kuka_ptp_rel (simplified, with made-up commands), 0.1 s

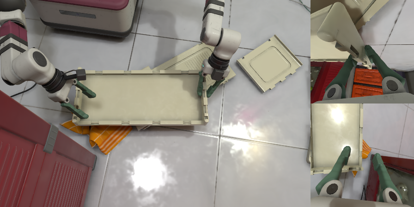R joints 70 -8 31 -147 74 -68, 570 134 213, 16 52 -84, 99 -5 15, 60. L joints -5 62 92 73 -55 4, 424 510 106, 52 -17 -84, -6 97 -23, 15. Torso joints 18. Camera 805 393 1003, -33 -5 -94, -16 99 0

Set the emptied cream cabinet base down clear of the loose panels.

L: PTP_REL {A1 -0.84, A2 1.33, A3 -2.21, A4 1.76, A5 1.75, A6 -0.26}
L: GRIP(0.0)
